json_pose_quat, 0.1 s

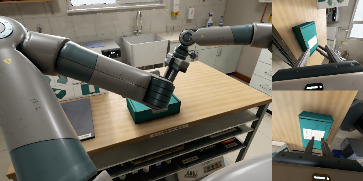R 651 -71 138, -1 42 -91, -100 -5 -1, 29. L 534 21 206, 82 -29 -50, 53 4 85, 70. Base. Camera 17 220 539, 84 -20 -51, -26 -97 -5
{"right": {"position": [0.651, -0.071, 0.138], "rotation": [0.152, -0.708, 0.672, 0.152], "gripper": 0.029}, "left": {"position": [0.534, 0.021, 0.206], "rotation": [0.436, 0.650, 0.572, 0.244], "gripper": 0.070}, "base": [0.000, 0.000, 0.000]}

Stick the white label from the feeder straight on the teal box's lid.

{"right": {"position": [0.651, -0.132, 0.175], "rotation": [0.152, -0.708, 0.672, 0.153], "gripper": 0.069}, "left": {"position": [0.535, 0.020, 0.206]}}
